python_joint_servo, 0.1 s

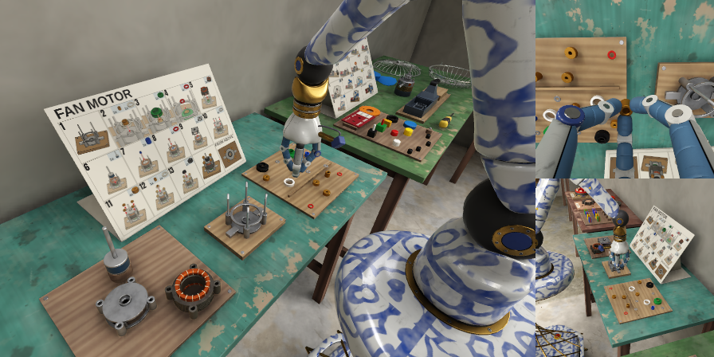R joints -20 23 -25 118 14 42 -83, 455 -9 115, 0 -1 -100, 34 94 -1, 11, tips 0 -13 146, 13 7 146, -11 6 146. Torso joints 511. Base. Camera 65 449 542, 58 -54 -62, -63 -77 8
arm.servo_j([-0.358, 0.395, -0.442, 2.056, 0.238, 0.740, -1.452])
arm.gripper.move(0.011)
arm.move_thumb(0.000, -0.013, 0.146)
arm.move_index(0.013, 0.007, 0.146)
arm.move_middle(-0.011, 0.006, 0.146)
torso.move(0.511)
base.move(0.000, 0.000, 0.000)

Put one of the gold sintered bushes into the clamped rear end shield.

arm.servo_j([-0.463, 0.388, -0.421, 2.022, 0.215, 0.783, -1.305])
arm.gripper.move(0.000)
arm.move_thumb(0.000, -0.007, 0.143)
arm.move_index(0.005, 0.003, 0.142)
arm.move_middle(-0.003, 0.002, 0.142)
